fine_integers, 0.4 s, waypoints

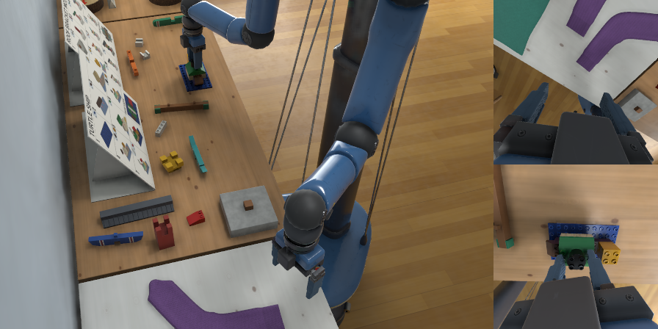R 103 -561 84, 0 0 -100, -20 -98 0, 41. L 527 394 262, 0 0 -100, 0 -100 0, 94. Base. Camera 1017 788 1258, -45 -52 -73, -77 64 2
10268,-56138,8376,-31256,3096,-54,4136,52742,39443,26242,31415,0,-3,9400,0,0,0

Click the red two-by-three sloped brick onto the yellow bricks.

10351,-56082,9545,-31256,3096,-53,4136,52740,39406,26236,31416,0,-3,9400,-2,20,1
